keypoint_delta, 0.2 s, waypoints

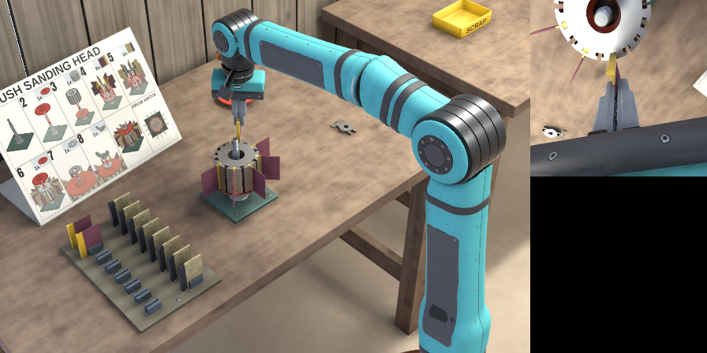R -85 1054 1423, -3 100 5, -100 -3 7, 1. Camera 2025, -2 65 76, 100 3 0

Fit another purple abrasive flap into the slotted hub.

R494537509501500489510501488
